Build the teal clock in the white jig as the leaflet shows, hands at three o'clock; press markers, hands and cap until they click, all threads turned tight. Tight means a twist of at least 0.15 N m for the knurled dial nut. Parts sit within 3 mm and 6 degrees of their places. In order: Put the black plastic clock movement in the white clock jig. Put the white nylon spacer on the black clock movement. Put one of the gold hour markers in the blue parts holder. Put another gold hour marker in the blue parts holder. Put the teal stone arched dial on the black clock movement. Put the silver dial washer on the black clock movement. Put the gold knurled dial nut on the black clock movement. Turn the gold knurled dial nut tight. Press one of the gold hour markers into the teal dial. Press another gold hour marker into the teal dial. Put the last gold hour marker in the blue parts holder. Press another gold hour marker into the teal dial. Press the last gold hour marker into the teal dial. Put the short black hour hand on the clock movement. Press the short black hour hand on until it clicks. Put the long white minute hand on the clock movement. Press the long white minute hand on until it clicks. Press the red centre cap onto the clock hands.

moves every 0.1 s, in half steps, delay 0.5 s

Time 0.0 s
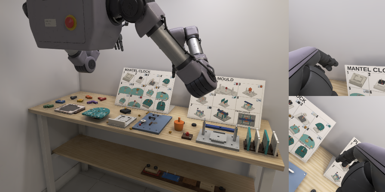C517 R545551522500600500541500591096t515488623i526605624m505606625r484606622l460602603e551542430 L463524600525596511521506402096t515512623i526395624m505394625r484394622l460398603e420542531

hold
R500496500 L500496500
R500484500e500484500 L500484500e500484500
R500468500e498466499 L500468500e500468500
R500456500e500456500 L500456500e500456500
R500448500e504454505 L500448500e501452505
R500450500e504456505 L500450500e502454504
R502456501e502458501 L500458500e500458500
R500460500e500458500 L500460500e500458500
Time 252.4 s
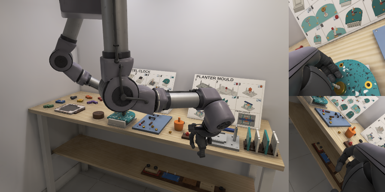C517 R552609422499600502495498600021t515522608i523571610m505543574r489540566l473538559e482539381 L472616542501600500528499404035t515478624i523429625m505428625r489460566l473462559e415533480

L500500500498458503500
L500500500499482502500
hold
hold
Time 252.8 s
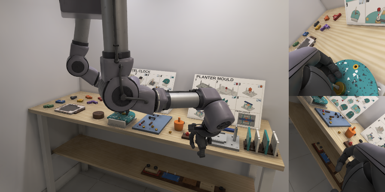C517 R552609422499600502495498600021t515522608i523571610m505543574r489540566l473538559e482539381 L472616542502600500580499441035t515478624i523429625m505428625r489460566l473462559e430537486

Lt500496500i500504500m500504500
Lt500495500i500505500m500505500
Lt500495500i500505500m500505500
Lt500495500i500505500m500505500
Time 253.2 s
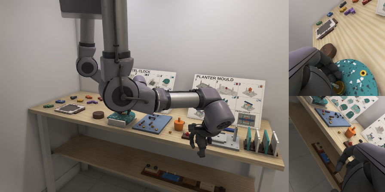C517 R552609422499600502495498600021t515522608i523571610m505543574r489540566l473538559e482539381 L472616542500600500593500463035t515478624i523429625m505428625r489460566l473462559e434538489

Lt500495500i500505500m500505500
Lt500495500i500505500m500505500
Lt500495500m500501500
Lt501491497i500504498m500504498r500500499
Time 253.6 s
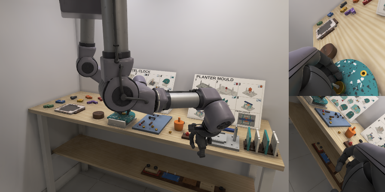C517 R552609422499600502495498600021t515522608i523571610m505543574r489540566l473538559e482539381 L472616542500600500593500463026t515474625i522433625m505433625r489460566l473462559e434538489

Lt502478492i499510496m500510495r500500497l500500498
Lt504467485i499516493m500516492
Lt502475491i499512496m500512495r500500497l500500497
Lt502478492r500500497
Lt502477491m500513494l500500498
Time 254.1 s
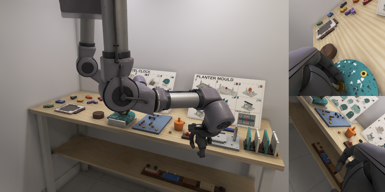C517 R552609422499600502495498600021t515522608i523571610m505543574r489540566l473538559e482539381 L472616542500600500593500463019t515471625i522437626m505436626r489460566l473462559e434538489

Lt502473489i499512496m500515494r500500497l500500498
Lt503469486i499515495m500517492r500500497l500500498
L499500497500512500500l500500498
L499500497500534500500r500499497l500499498
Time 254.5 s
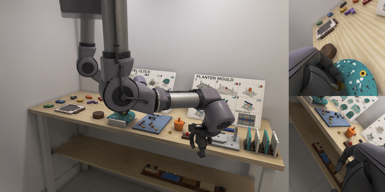C517 R552609422499600502495498600021t515522608i523571610m505543574r489540566l473538559e482539381 L472616542500600500593500463016t516468624i522439624m505437625r489460562l473462556e434538489

L499500497500560500500l500499498
L498500499500586500500
L497500498500600500500t502470486r500499499l500499498
L497500498500604500500
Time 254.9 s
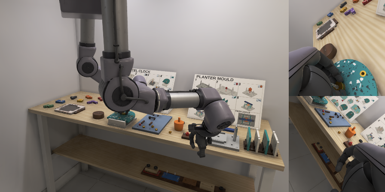C517 R552609423499600502495498600021t515522608i523571610m505543574r489540566l473538559e482539381 L472616542500600500590500457015t516467624i522439625m505437625r489460558l473462554e434538488

L497500498501606498500
L496500500501606498500
L495500501501604498500
L495500501500604500500
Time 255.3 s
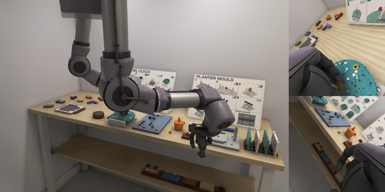C517 R552609422499600502495498600021t515522608i523571610m505543574r489540566l473538559e483539381 L473616542500600500556500417014t516467624i522440625m505437625r488459556l473461552e423536481

L495500501500596500500
L496500502501590498500t499469486r500499500l500499500
L496500502499582497500
L495500504498576499500
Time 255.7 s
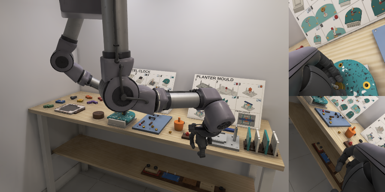C517 R552609422499600502495498600021t515522608i523571610m505543574r489540566l473538559e483539381 L473616541500600500481500402014t517468624i522440625m505437625r488458556l472461551e405529482

L497500505500570500500
L497500505500568500500
L495500504500570500500t496470486i499514494
L497500505500572500500
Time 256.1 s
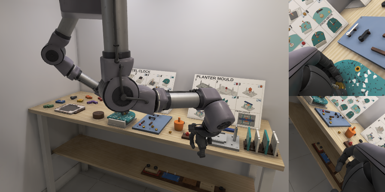C517 R552609422499600502495498600021t515522608i523571610m505543574r489540566l473538559e482539381 L472616541500600500425500433014t518468624i522440625m505437625r488457556l472460551e396523491

L497500505499572502500
L500500504499566502500
L501500503500558500500t495470487i499516494
L500500500498536499500
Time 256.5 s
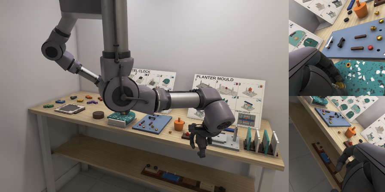C517 R552609422499600502495498600021t515522608i523571610m505543574r489540566l473538559e482539381 L472616541500600500403500477014t519467624i522439625m505437625r488457556l472460551e393519503

hold
hold
hold
Lt497476490i499514495m500513494
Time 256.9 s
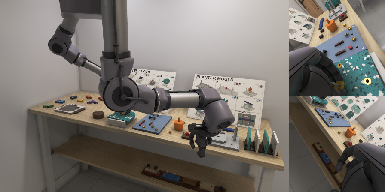C517 R552609423499600502495498600021t515522608i523571610m505543574r489540566l473538559e482539381 L472616541500600501403500524016t518468623i522437625m505437625r488457556l472460551e396515518

Lt498490497i500506498m500505498
Lt500501500i500499500m500499500
L501500498
Lt500501500i500499500m500499500
